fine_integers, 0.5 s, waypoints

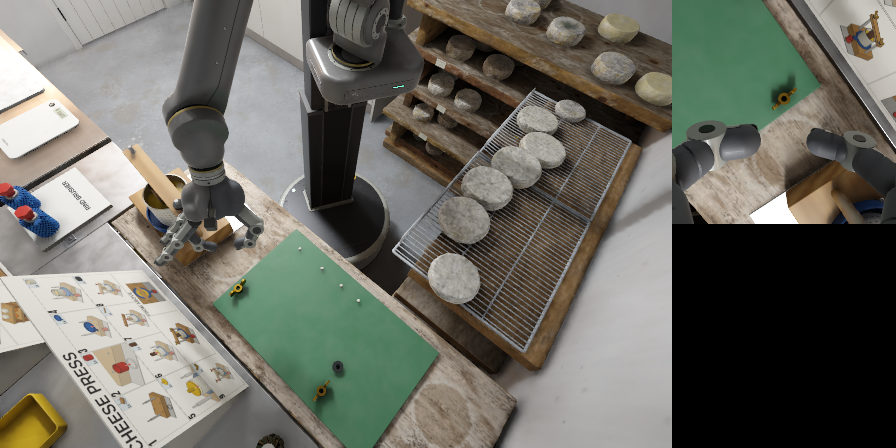R 483 -435 200, 36 -11 -93, -15 -99 5, 34, tips 0 -30 158, 30 123 159, 0 27 160, -30 124 157. Base. Camera 827 -331 856, -44 19 -88, 31 95 5
48316,-43472,19984,29965,-2178,5792,3389,0,-2976,15774,3034,12251,15899,0,2743,16023,-3034,12450,15723,0,0,0

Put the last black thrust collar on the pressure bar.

64023,-33213,12948,29461,-4165,5646,3408,0,-2992,15782,3034,12585,15569,0,2754,16015,-3034,12443,15736,1,0,0
